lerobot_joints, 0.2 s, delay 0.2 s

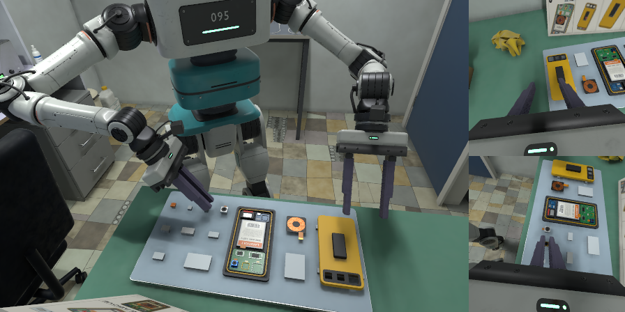R joints 50 65 -67 122 -108 52 -6, 431 -157 47, 29 48 -83, 86 -51 0, 11. L joints 51 35 -49 93 -129 69 12, 627 140 92, 53 -31 -79, -51 -86 0, 62. Torso joints 373. Base. Camera 931 -235 585, -74 24 -62, 34 94 -6
{"right_j1.pos": 49.9, "right_j2.pos": 64.9, "right_j3.pos": -67.4, "right_j4.pos": 122.0, "right_j5.pos": -107.8, "right_j6.pos": 52.4, "right_j7.pos": -6.5, "right_grip.pos": 8, "left_j1.pos": 51.3, "left_j2.pos": 34.8, "left_j3.pos": -48.9, "left_j4.pos": 93.5, "left_j5.pos": -129.3, "left_j6.pos": 68.7, "left_j7.pos": 12.3, "left_grip.pos": 48, "t1.pos": 372.8, "forward.pos": 0.0, "left.pos": 0.0, "turn_left.pos": 0.0}

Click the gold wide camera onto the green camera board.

{"right_j1.pos": 55.8, "right_j2.pos": 56.3, "right_j3.pos": -65.4, "right_j4.pos": 111.2, "right_j5.pos": -102.8, "right_j6.pos": 58.5, "right_j7.pos": -10.7, "right_grip.pos": 0, "left_j1.pos": 51.3, "left_j2.pos": 34.8, "left_j3.pos": -48.9, "left_j4.pos": 93.4, "left_j5.pos": -129.3, "left_j6.pos": 68.7, "left_j7.pos": 12.3, "left_grip.pos": 48, "t1.pos": 372.8, "forward.pos": 0.0, "left.pos": 0.0, "turn_left.pos": 0.0}
